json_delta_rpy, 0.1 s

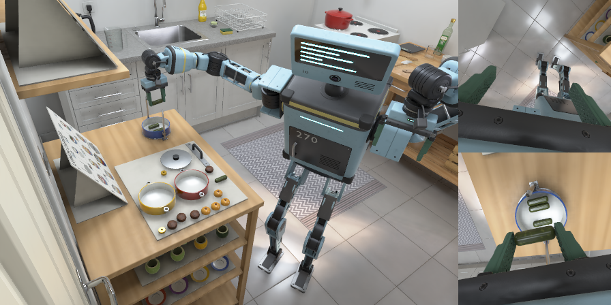R 243 -754 191, -4 3 -100, 94 -34 -5, 58. L 341 266 435, 0 0 -100, 0 -100 0, 110. Base. Camera 1240 226 970, -69 -39 -62, -53 84 6

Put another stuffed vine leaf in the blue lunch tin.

{"right": {"position": {"x": -2.3, "y": -8.0, "z": -16.5}, "grip": 0.52}}
